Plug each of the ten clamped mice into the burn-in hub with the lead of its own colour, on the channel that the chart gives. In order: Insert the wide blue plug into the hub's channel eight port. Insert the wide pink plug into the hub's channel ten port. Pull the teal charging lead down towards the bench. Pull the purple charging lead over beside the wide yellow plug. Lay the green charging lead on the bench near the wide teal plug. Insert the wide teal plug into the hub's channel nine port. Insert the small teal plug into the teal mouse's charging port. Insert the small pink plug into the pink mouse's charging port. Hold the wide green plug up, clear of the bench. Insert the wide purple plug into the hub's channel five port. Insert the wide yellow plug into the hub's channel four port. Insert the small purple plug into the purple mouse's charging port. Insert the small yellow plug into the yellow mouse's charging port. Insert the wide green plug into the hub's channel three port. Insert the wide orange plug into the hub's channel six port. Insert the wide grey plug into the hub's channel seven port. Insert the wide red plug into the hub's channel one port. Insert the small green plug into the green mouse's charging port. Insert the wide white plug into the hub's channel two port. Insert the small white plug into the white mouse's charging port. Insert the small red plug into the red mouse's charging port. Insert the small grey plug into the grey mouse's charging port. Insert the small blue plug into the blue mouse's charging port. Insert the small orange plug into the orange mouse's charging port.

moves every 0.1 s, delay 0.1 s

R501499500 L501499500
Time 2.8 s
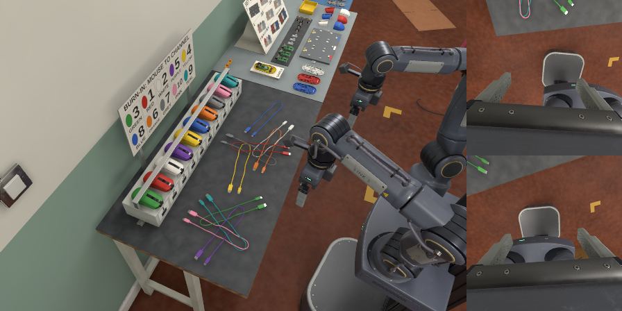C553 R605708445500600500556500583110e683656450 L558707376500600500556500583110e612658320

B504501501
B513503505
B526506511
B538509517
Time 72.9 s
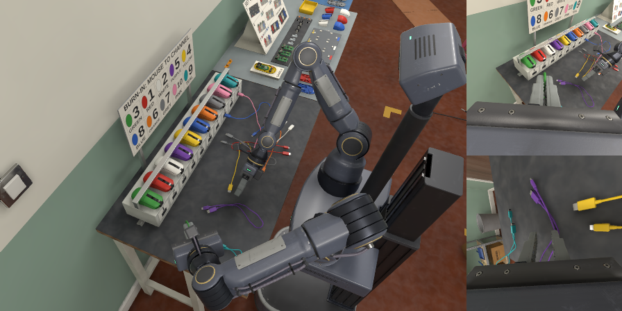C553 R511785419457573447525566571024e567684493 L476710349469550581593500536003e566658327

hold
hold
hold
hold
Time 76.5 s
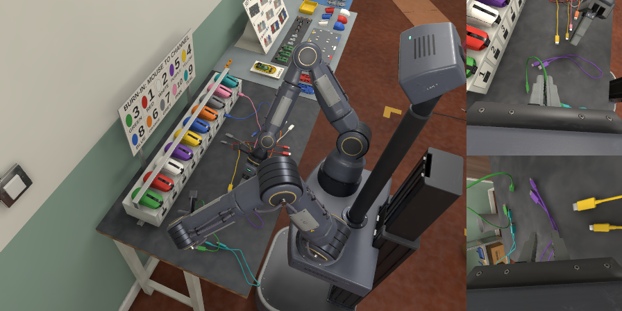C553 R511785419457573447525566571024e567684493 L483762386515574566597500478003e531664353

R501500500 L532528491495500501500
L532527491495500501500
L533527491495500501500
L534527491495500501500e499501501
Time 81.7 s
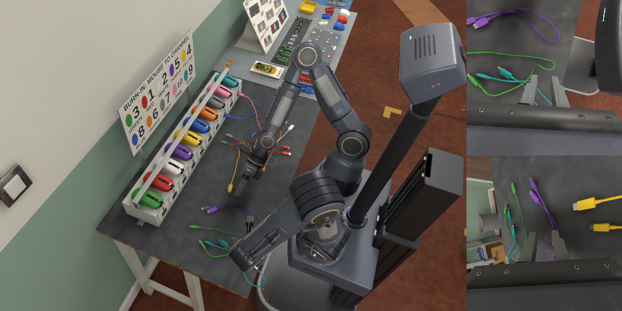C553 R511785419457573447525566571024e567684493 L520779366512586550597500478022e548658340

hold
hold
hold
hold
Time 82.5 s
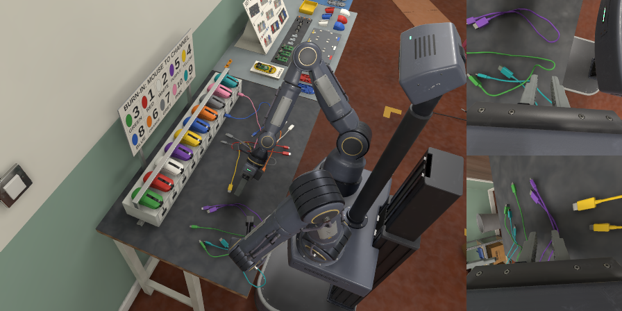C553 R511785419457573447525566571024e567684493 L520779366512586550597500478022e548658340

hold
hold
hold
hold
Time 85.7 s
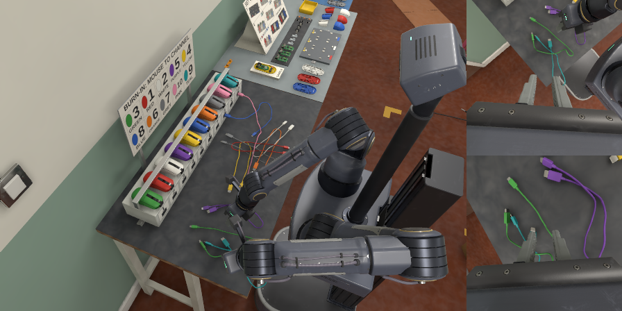C553 R505782386471596501569520570027e581676399 L509728337483590539592500539026e597667314

R496510471509511490500 L493471485499490499500
R498510485504506495500 L496482492499494499500
R499506495 L499492498
hold
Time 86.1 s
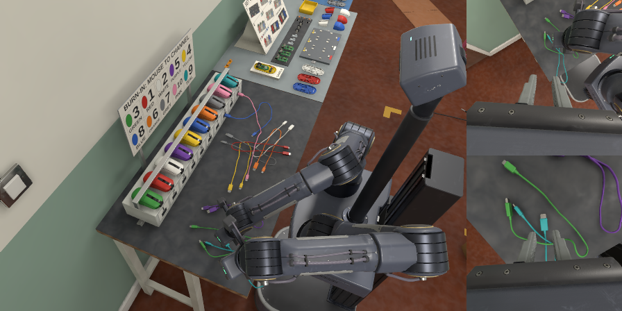C553 R503785373487597518581500559027e577692386 L506716330479591535585500552026e597666316

hold
hold
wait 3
R500499501 L500500501
hold
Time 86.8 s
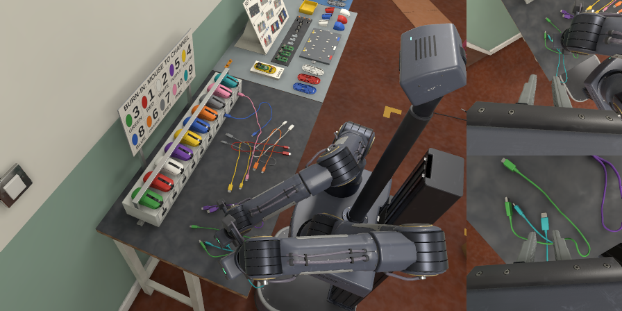C553 R502785373487597518581500558027e576693386 L506716330479591535585500552026e597666316

hold
hold
R500508504503499502493
R499517507506498504500
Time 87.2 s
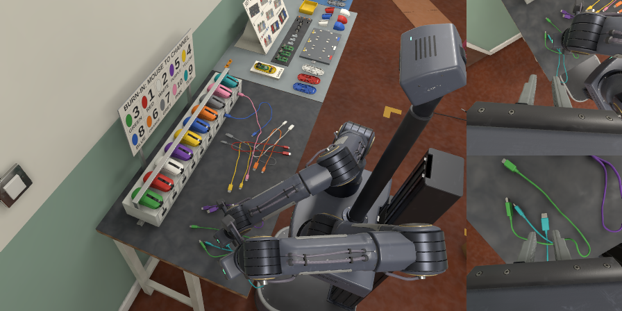C553 R502785373486597518581500559027e576693386 L506716330479591535585500552026e596666316

R498524508505499503500
R497523507503499502500
R497521507 L501499501
R498518505500500500500
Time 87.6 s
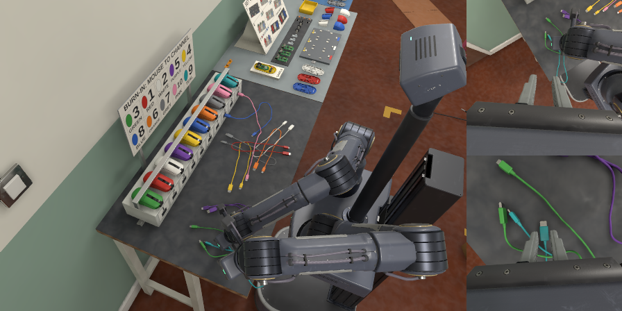C553 R501795376482595524580500560020e576698383 L506716330479591535585500552026e596666316

R502511499
R506505493
hold
R503499497
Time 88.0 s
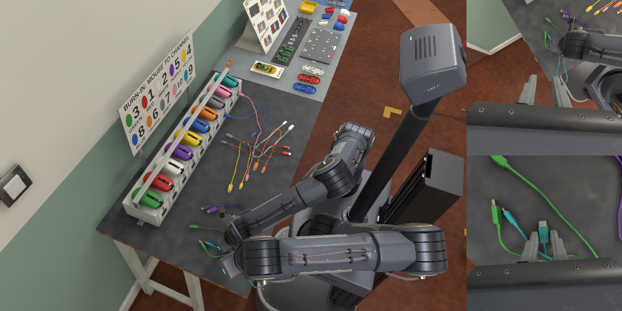C553 R502799375483595524580500560020e575701382 L506716330479591535585500552026e596666316

R501499500
R501499500500500500480
hold
hold
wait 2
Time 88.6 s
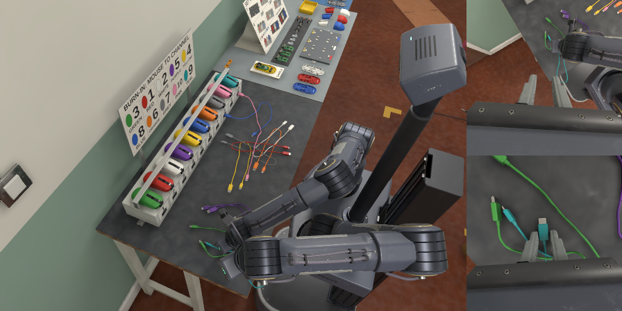C553 R502799375483595524580499560016e576701381 L506716330479591535585500552026e596666316

hold
hold
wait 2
Re493494507
Re488490513
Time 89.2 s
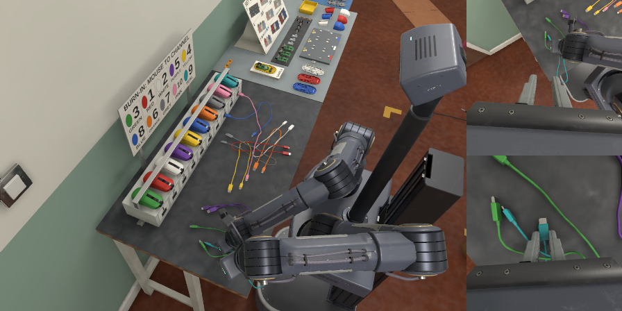C553 R502799375483595524580499560015e576701381 L506716330479591535585500552026e596666316

Re486489516
R501496500e489490515
R502485498e496486513
R503471498500499501500
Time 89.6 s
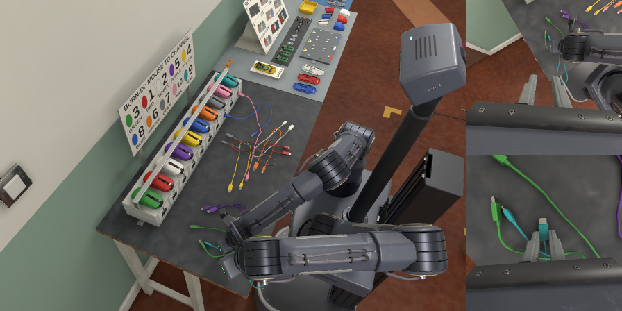C553 R502798375483595524580499560015e571697387 L506716330479591535585500552026e596665316

R503455499502495502500
R502444502504492503500
R500439505505490504500
R499437506505489505500
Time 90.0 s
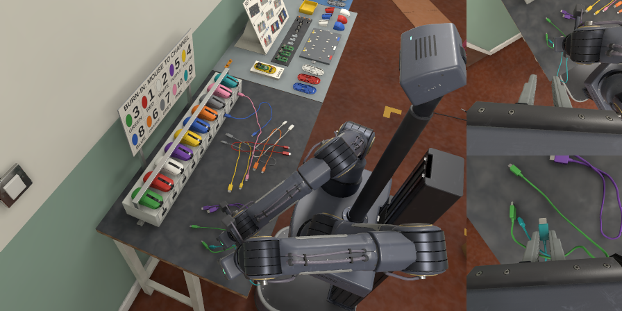C553 R502782374479594525576500565015e576687391 L506716330479591535585500552026e596665316

R499437506506489505500
R499437506506489506500
R499438507506489506500
R499438507505489507500
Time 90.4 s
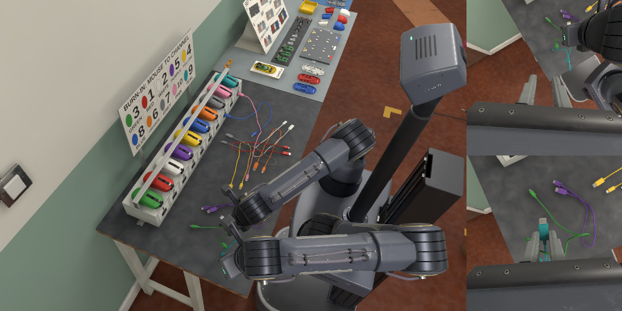C553 R502756376467590528565500576015e585676397 L506716330479591535585500552026e596665316

R499439507505490507500
R499442507505491507500
R499443507506492508500
R499445508505493509500
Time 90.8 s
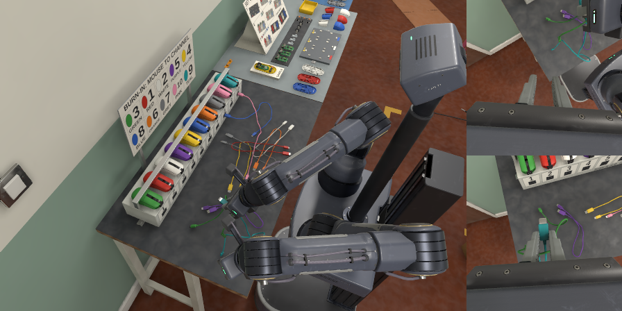C553 R501731379455585528553500585015e593668404 L506716330479591535585500552026e596665316

R499446508505493509500
R499444508505493510500
R499446508505493510500
R499446507505493510500
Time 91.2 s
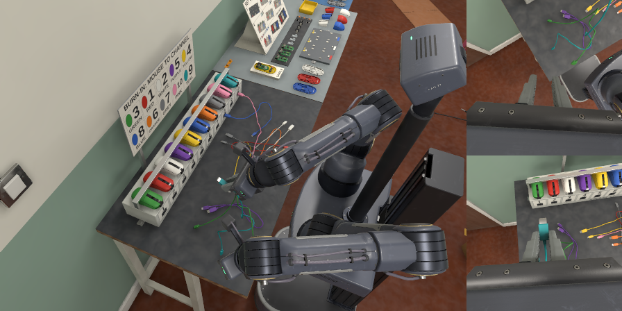C553 R500709382442576528544500590015e600663409 L506716330479591535585500552026e596665316

R499447508504493510500
R499445508504493510500
R499446508504493510500
R499447507504494510500
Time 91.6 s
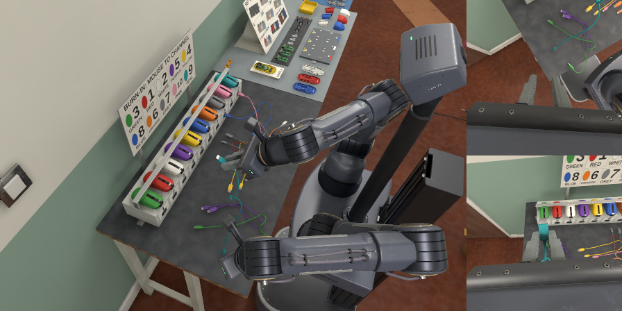C553 R500687385429565526534500594015e605659415 L506716330479591535585500552026e596665316

R499448507503494510500
R499452507502494509500
R499463507502495507500
R500475505501497505500
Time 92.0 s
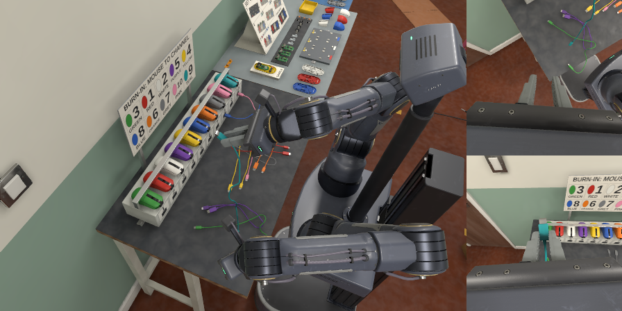C553 R499666387419554521526500597015e607658420 L506716330479591535585500552026e596665316

hold
R501496501500499501500
hold
hold
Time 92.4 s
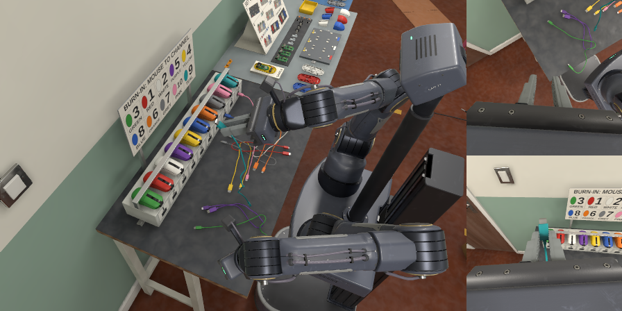C553 R499660388416550519523500597015e607657421 L506716330479591535585500552026e596665316

hold
hold
R501501501
hold
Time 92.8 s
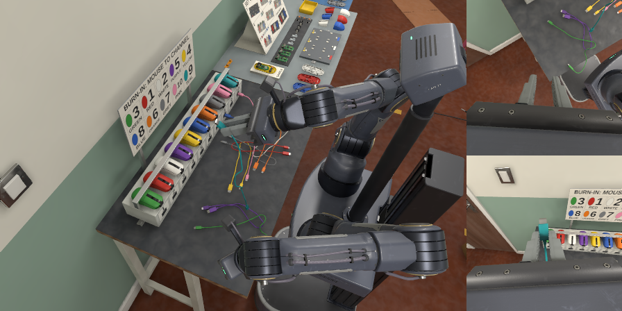C553 R499660388416550519522500597015e607657421 L506716330479591535585500552026e596665316

hold
hold
hold
hold
